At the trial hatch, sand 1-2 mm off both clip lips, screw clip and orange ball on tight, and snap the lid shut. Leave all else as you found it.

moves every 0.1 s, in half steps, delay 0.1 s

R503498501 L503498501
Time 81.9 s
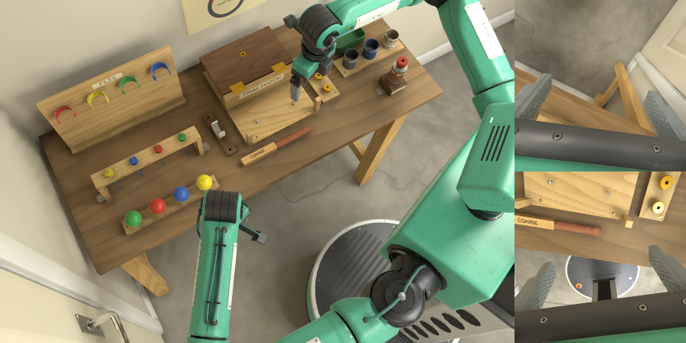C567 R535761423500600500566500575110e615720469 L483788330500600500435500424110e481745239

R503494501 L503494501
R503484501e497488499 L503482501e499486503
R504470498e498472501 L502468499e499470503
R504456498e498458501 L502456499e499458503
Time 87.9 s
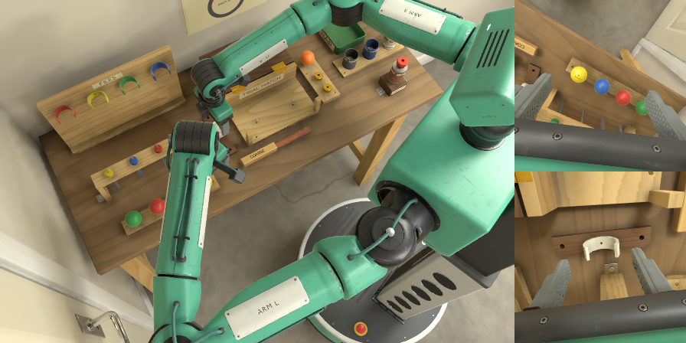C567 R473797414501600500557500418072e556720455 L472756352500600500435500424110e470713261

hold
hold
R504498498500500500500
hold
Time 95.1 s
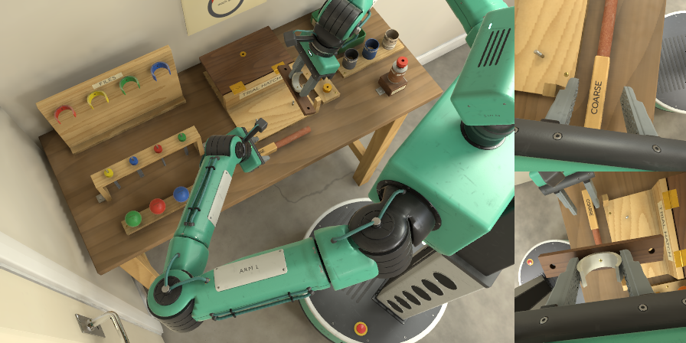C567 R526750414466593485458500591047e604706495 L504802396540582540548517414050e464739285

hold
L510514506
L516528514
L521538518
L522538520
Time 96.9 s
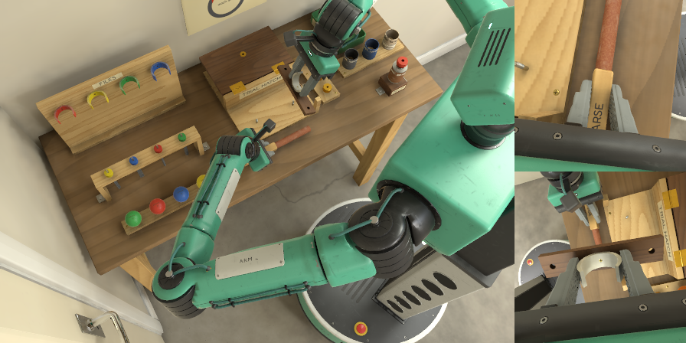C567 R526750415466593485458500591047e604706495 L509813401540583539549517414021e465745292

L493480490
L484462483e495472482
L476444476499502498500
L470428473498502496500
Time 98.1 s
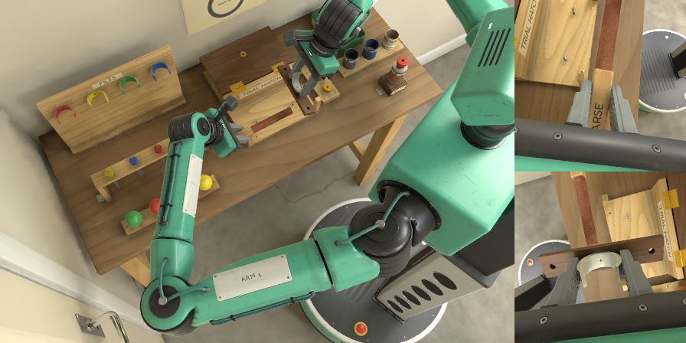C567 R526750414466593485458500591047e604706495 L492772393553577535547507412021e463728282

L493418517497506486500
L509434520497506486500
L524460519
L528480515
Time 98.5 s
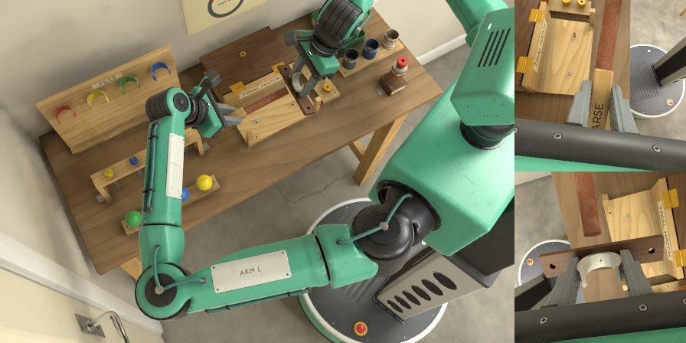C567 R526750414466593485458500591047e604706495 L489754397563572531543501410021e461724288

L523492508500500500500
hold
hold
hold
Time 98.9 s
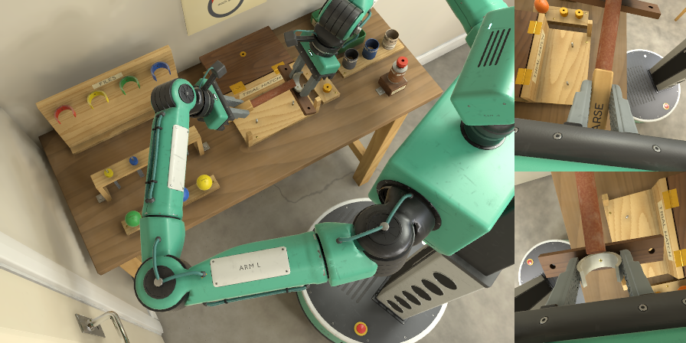C567 R527750414466593485458500591047e604706495 L493752399564571530543500410021e460724290

hold
L509504504503502496500
L519506510504502495500
L543496520
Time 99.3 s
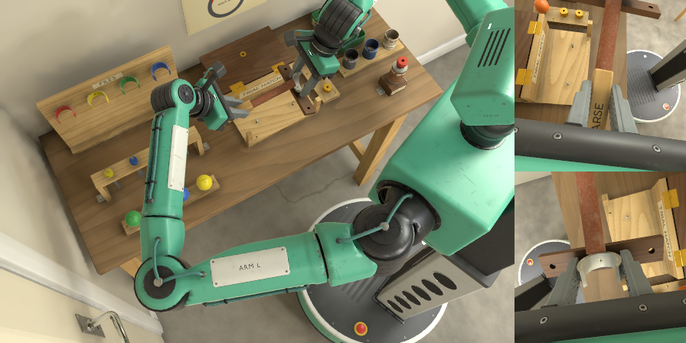C567 R527750414466593485458500591047e604706495 L493752399565570530542500409021e460724291

L569484527502502499500e495494537
L587478519503506501500e495490537
L593476509503508501500e496494536
L594478516503508501500e496492548
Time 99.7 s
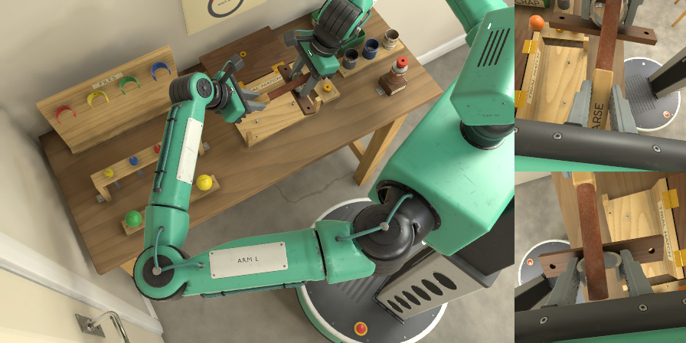C567 R527750414467593485458500591047e604706495 L505750404566569530540501408021e460724296

L585480519
L526496498
L462512470
R495498507501502502500 L423524453
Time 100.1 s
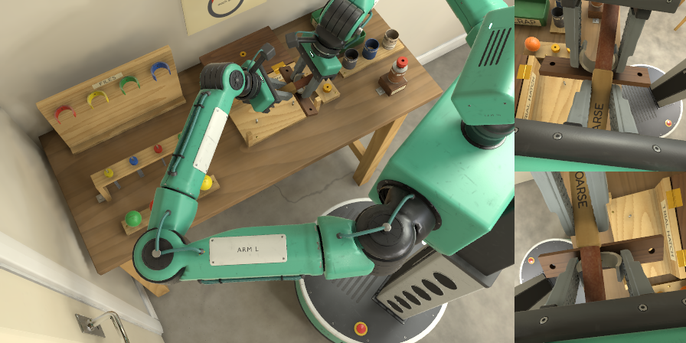C567 R527750414467593484457500590047e603706494 L518747408565569532541503409021e459722302

L424522454
L486506482
L556488511
L593478530
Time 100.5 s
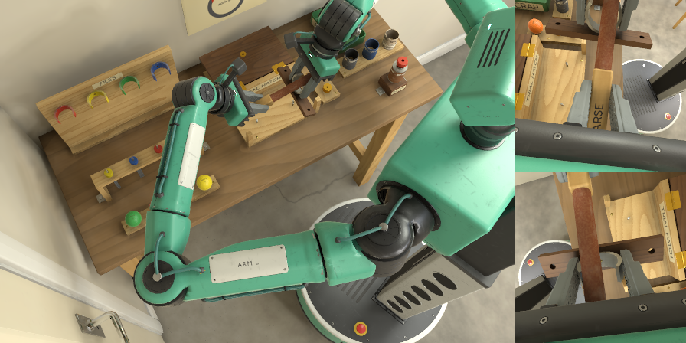C567 R526750413466593485457500590047e604706495 L506750402566568532541503409021e460725294

L587482531e494486566
L524496503
L457514471
L418524455
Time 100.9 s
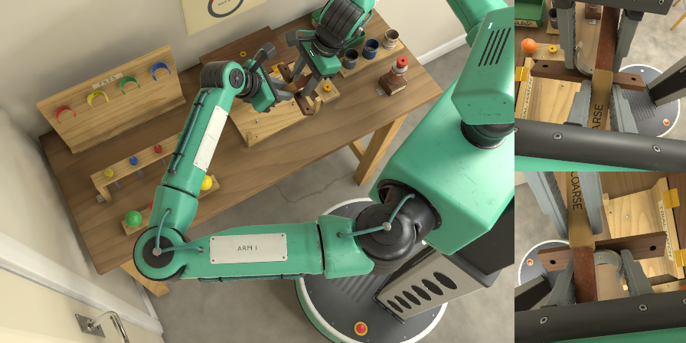C567 R527750415466593485458499591047e604706495 L519747408566569530539503408021e459722302

L422520460
L485504488
R505498504 L554486517
Re503496501 L589476532e494486562
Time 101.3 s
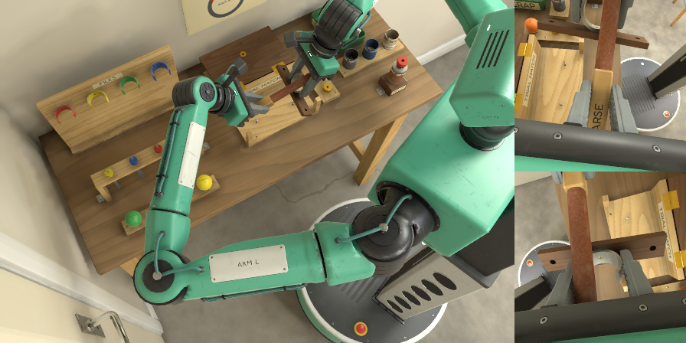C567 R526750414466593485458499591047e604706495 L508750403566569530540502408021e460724297

L582478531
L522494502
L457514471
L418522455
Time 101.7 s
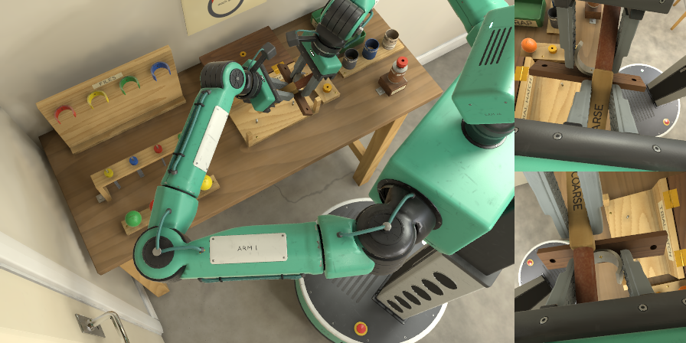C567 R527750414466593485458499591047e604705495 L519747408566569530539502408021e459722302

L422520460
L485504488
L554486517
L590476534e492484558
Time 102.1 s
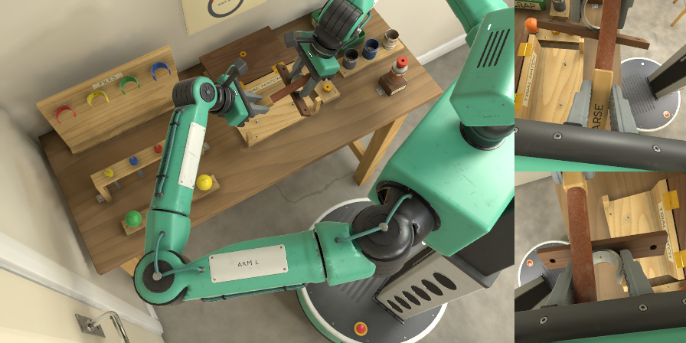C567 R526750414466593485458499591047e604705495 L506750402566568530540502408021e460725294

L585478532e494484562
L522494502
L455512472
L418522455
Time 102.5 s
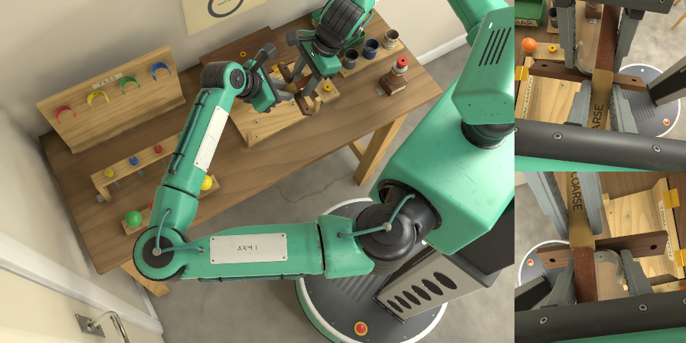C567 R527750414466593485458499591047e604705495 L519747408566569530539502408021e459722302

L422520460
L485504488
L554486517
L590476534
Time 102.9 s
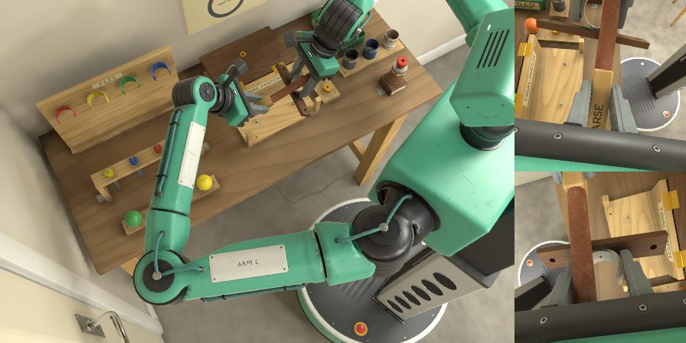C567 R526750414466593485458499591047e604705495 L506750402566568530539502408021e460724294

L585478532
L523494501e499496514
L455512472
L418522455
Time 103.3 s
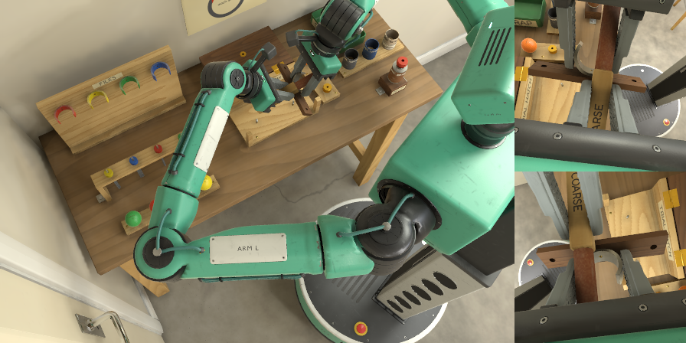C567 R527750414466593485458499591047e604705495 L519747408566569530539502408021e459723302

L422520460
L485504488
L553486515
L589476532
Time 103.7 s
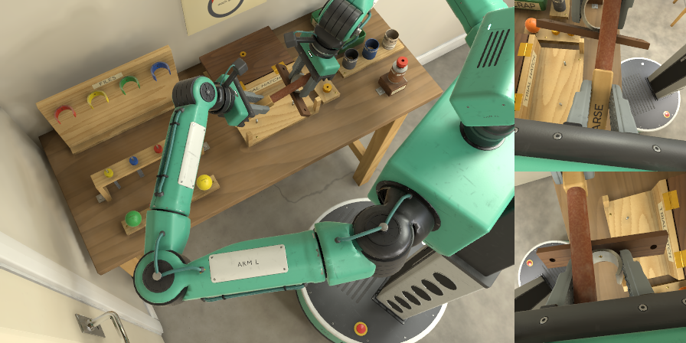C567 R526750414466593485458499591047e604705495 L506750402566568530539502408021e460724294

L585478532e495490564
L524494503e498494517
L455512472
L418522455
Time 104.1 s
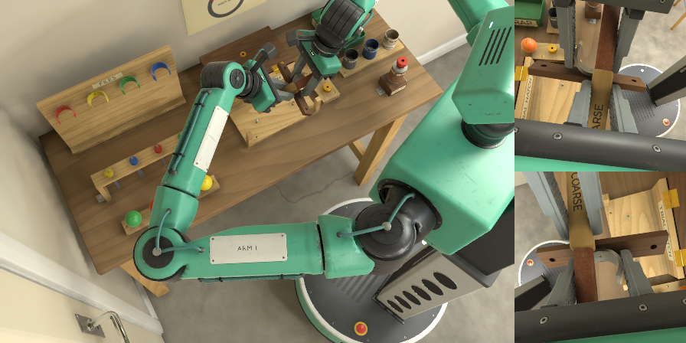C567 R527750414466593485458499591047e604705495 L519747408566569530539502408021e459722302

L422520460
L485504488
L554486517
L590476534
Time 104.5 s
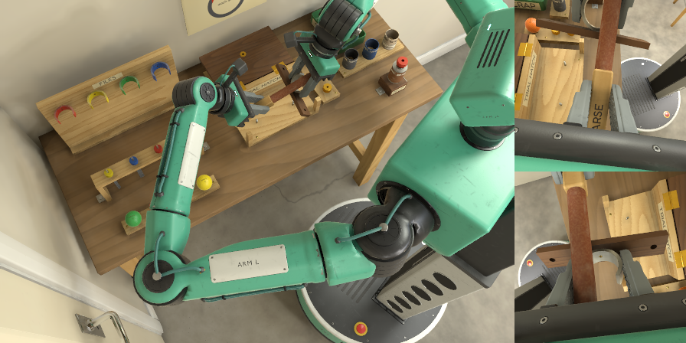C567 R526750414466593485458499591047e604705495 L506750402566568530540502408021e460724294

L584478530
L523494501
L455512472e503504471
L418522455
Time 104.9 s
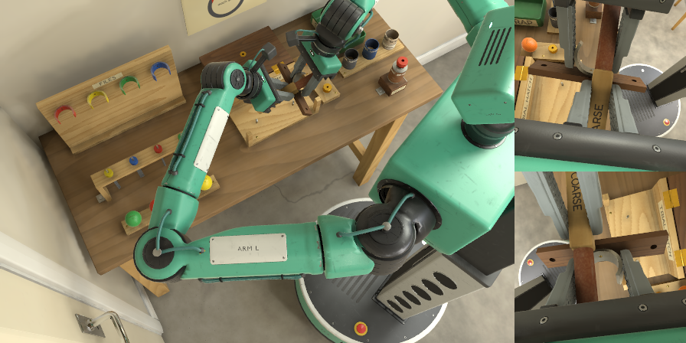C567 R527750414466593485458499591047e604705495 L519747408566569530539503408021e459723302

L422520460
L485506488
L554486517
L589476532
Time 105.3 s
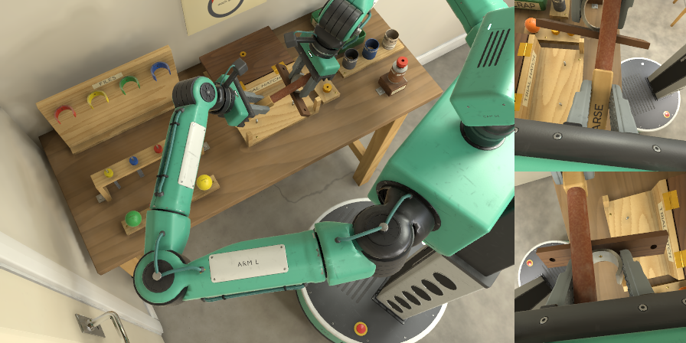C567 R526750414466593485458499591047e604705495 L506750402566568530539502408021e460724294

L584478530
L522494502
L455510472
L418522455e505506450
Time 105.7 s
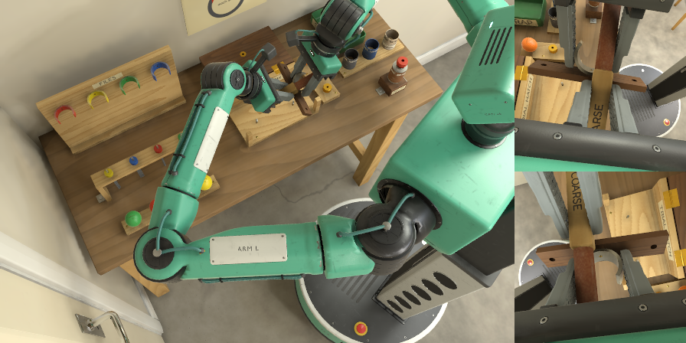C567 R527750414466593485458499591047e604705495 L519747408566569530539503408021e459723302

L423520462
L485504488
L554486517
L589476532
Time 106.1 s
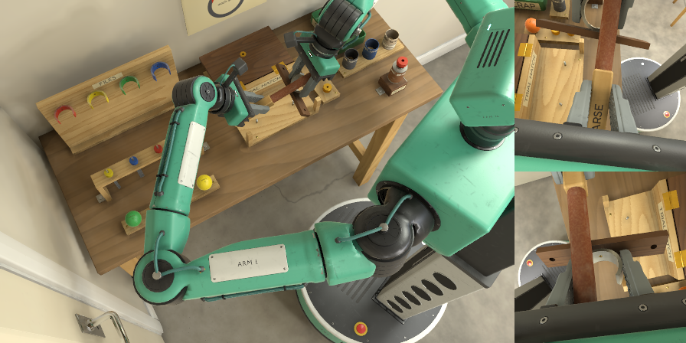C567 R526750414466593485458499591047e604705495 L506750402566568530539502408021e460724294

L585478532
L524494503
L454512472
L410522471
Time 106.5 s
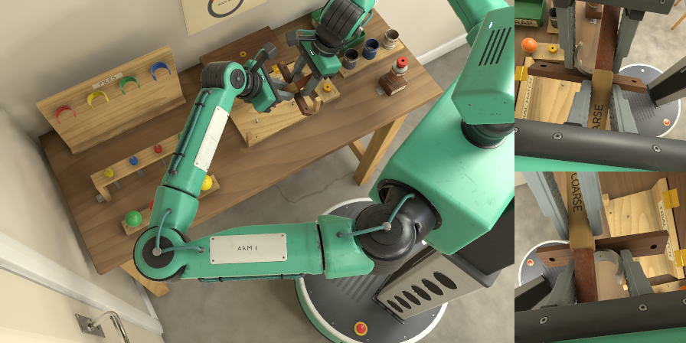C567 R527750415466593485458499591047e604705495 L519747408566569530539503408021e459723302

L403522488
L437514501
L477504503
hold
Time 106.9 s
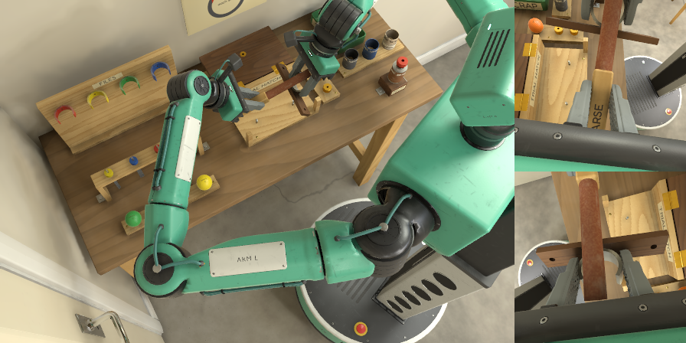C567 R526750415466593485458499591047e604705495 L501751405567569528537502407021e460725297

hold
hold
hold
L483506493e500494496
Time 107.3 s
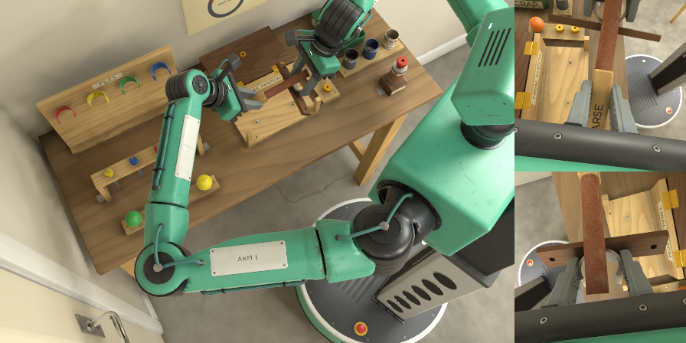C567 R527750414466593485458499591047e604705495 L501751405567569529537503407021e460725297

L465514485e501498486
L456516480
L461514482
R502498499502500492500 L480506488497498504500
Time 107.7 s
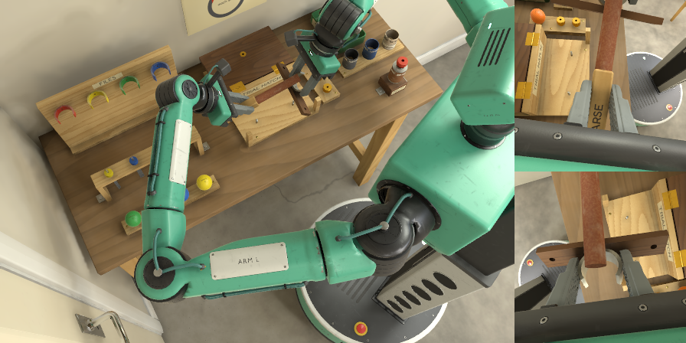C567 R527750415466593485458499591047e604706495 L495754402567569528537502407021e460725294

R503498501506500486500 L499498494494496510500
R504498500508500477500 L510494497493494513500
R504498500510500472500 L512492496493494513500
R504496500511500469500 L509494495494494510500
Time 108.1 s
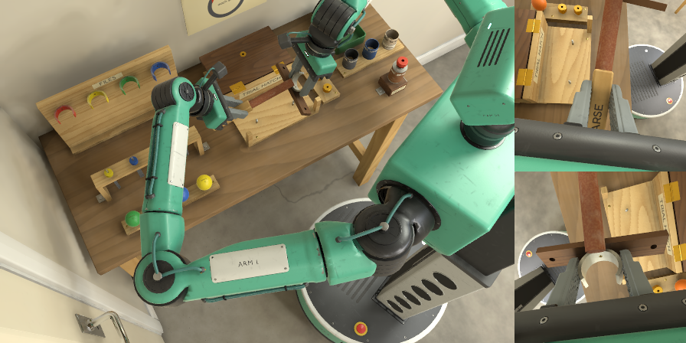C567 R527750415475596488458500591047e599703493 L493754400562573528539501408021e460724293

R504496500511500469500 L507494496495496507500
R504496500511500474500 L505494497497498504500
R504496500510500476500
R504496500507500483500 L503498501
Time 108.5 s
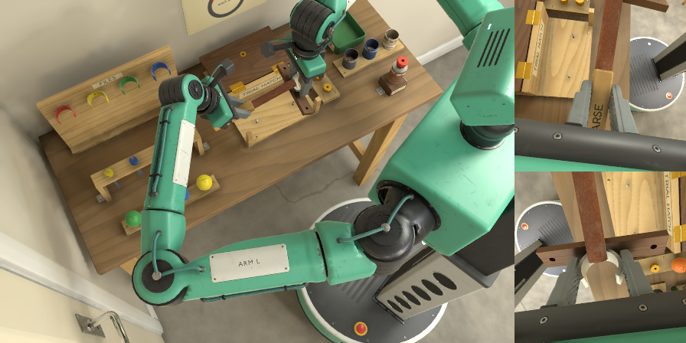C567 R527749415497600496458503591047e590698487 L494754400557577527542500409021e460721293

R503496501504500486500
hold
hold
hold
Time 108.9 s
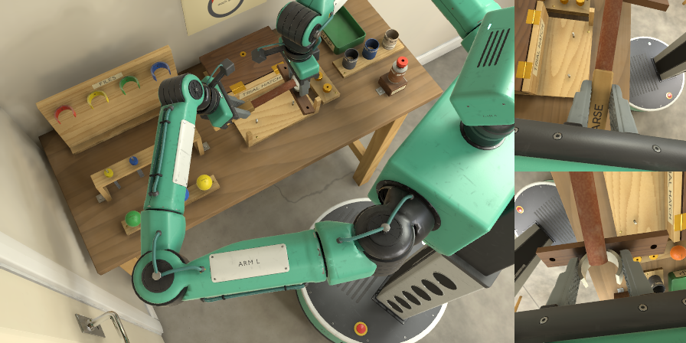C567 R527749415508600499458504591047e586697484 L493754400557577527542500409021e460721293

hold
L508508502507502492500
L511516508512502485500
L508512507510502485500
L512502505
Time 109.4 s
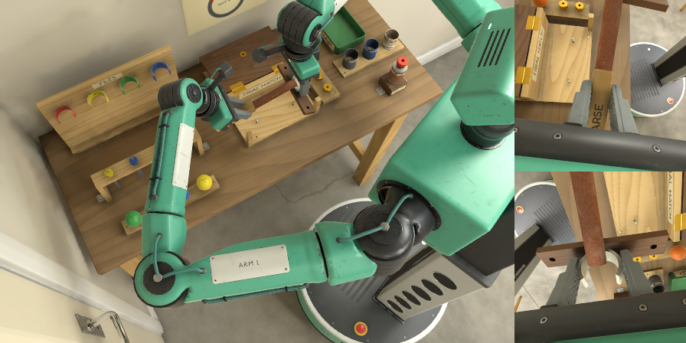C567 R527749415507600499458504591047e586697484 L495756401563572530541502409021e460725292

R504498500 L540486515
L570472526
L586468518501506502500
L584472505504510503500
